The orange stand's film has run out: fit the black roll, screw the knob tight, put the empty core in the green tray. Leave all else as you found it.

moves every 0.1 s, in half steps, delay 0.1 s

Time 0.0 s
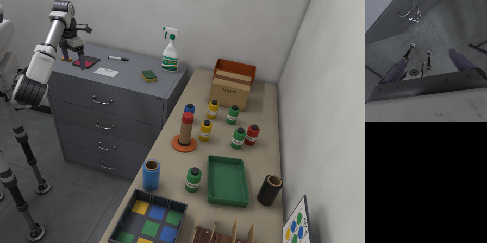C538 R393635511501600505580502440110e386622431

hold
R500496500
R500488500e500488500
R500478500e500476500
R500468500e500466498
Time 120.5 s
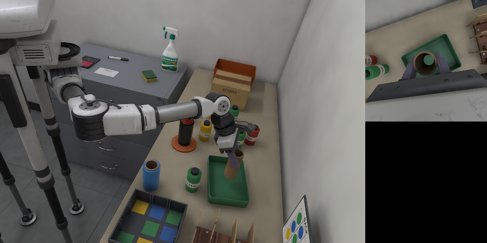C538 R564657401546588484467500405044e452607380

R500542498
R500532500
R500524500
R500520500
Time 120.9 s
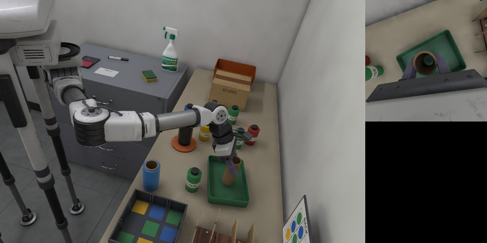C538 R564666400546588484467500405044e453611379

R500512500
hold
hold
R500500500500500500528
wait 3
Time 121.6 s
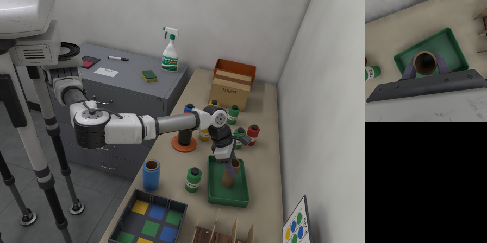C538 R564668400546588484467500405044e453612379

hold
hold
hold
hold
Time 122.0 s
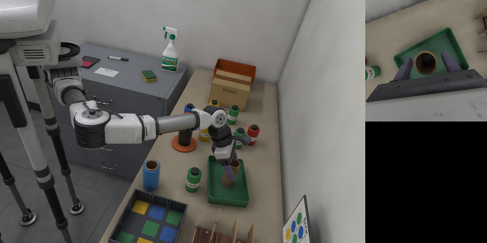C538 R564668400546588484467500405072e453612379

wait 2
R496490501
R493478504
R485454505
R475436509
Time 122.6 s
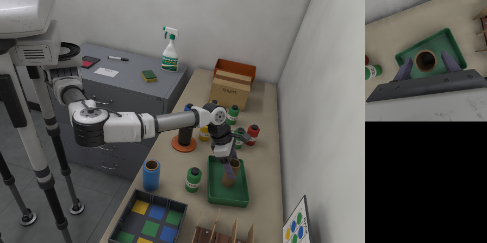C538 R563665401546588484467500405072e452611379

R466422511
R458416515500500500518
R447420519
R439428521
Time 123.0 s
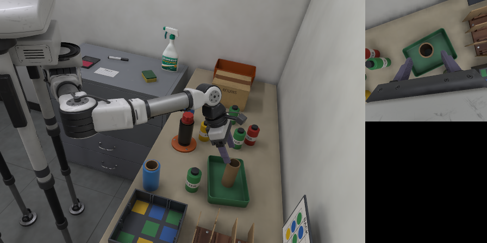C538 R555648403546587484467500405072e447602377

R437438521
R443448520
R458464515
R475478509
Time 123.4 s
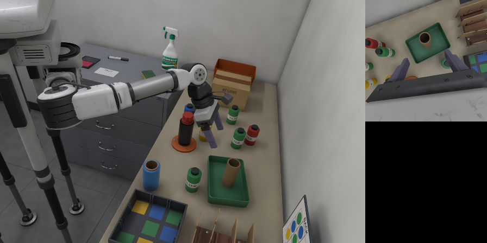C538 R543635408546587484468500405090e437594375

R489492504
hold
hold
hold
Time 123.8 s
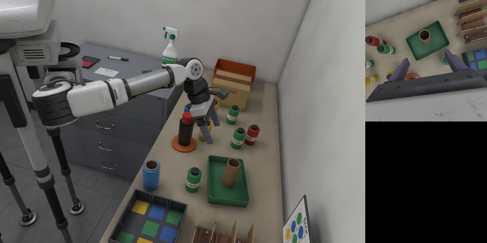C538 R541633409546587484467500405090e435592375

hold
hold
hold
hold
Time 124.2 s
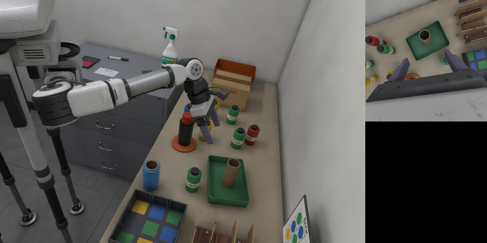C538 R541634409546587484467500405090e435592375

hold
hold
hold
hold
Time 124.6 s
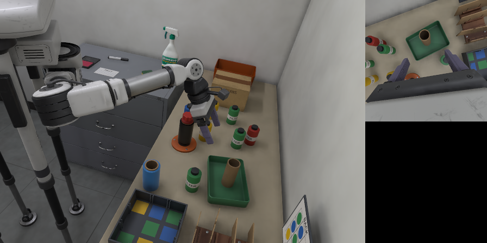C538 R541634409546587484467500405090e435592375

done
